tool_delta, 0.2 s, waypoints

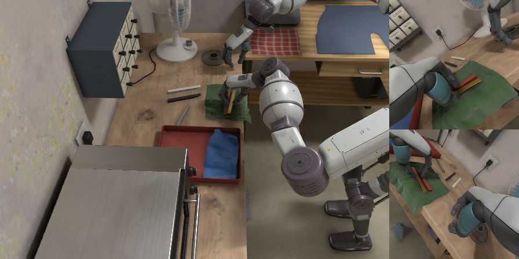R 149 979 1313, 0 100 1, -94 1 -34, 24, tips 21 36 153, 30 80 155, 6 81 154. L 114 1004 1082, -21 98 4, 95 21 -24, 13, tips 21 -41 154, 30 -75 155, 6 -74 155. Base. Camera 1855, -3 74 67, 100 4 0

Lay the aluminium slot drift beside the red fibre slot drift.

R500500500500500500501t500499501i500500500m500500500 L500500500500500500507t500504500i500498500m500496500 B500500500
